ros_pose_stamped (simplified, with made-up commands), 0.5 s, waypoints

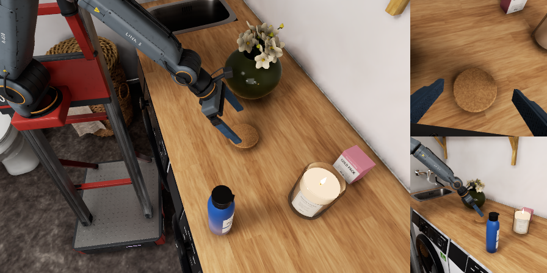R 181 678 95, 14 56 -82, 97 -24 0, 128. Camera 695 526 769, -58 4 -82, 12 99 -3
pose: {position: {x: 0.1810, y: 0.6776, z: 0.0947}, orientation: {x: -0.751, y: -0.588, z: -0.236, w: 0.185}}
gripper: {position: 0.1279}

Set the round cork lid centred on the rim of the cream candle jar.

pose: {position: {x: 0.1804, y: 0.6985, z: 0.0218}, orientation: {x: -0.750, y: -0.590, z: -0.235, w: 0.187}}
